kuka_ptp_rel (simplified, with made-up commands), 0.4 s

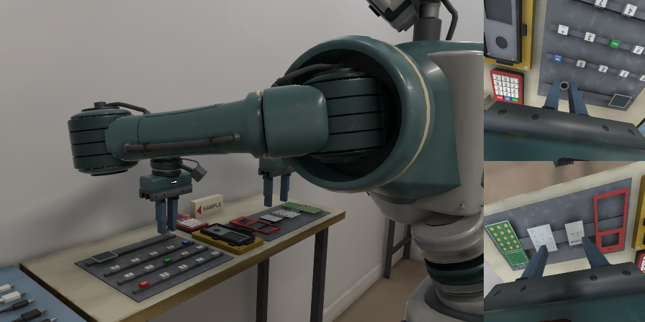R joints 83 49 -91 110 -96 85 -119, 428 -197 60, 1 0 -100, 0 100 0, 64. L joints 81 30 -88 88 82 -86 58, 501 120 46, 1 0 -100, 0 100 0, 17. Torso joints 344. Base. Camera -150 642 341, 63 -75 -17, -76 -65 2

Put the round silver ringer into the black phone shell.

L: PTP_REL {A1 -0.56, A2 -10.46, A3 -0.17, A4 0.59, A5 -1.32, A6 -1.31, A7 10.98}
L: GRIP(14.2)
